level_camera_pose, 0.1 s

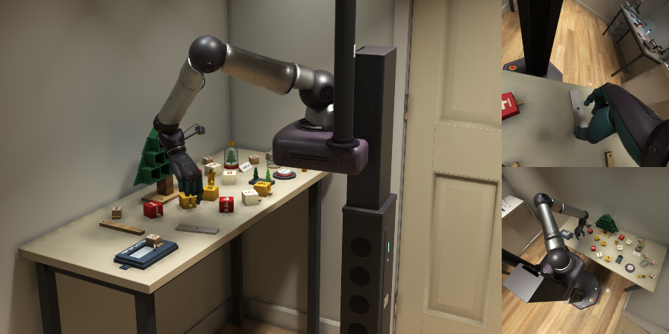R -188 766 2063, 0 99 12, 56 10 -82, 31, tips 15 15 124, 15 78 125, 6 44 74, -10 40 66, -22 40 59. Base. Camera 863, 0 31 95, 100 1 0
R453691766500599512556510418031t500500500i500500500m500500500r500500500l500500500 B500500500

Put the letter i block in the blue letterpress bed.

R463691782491599512530515406031
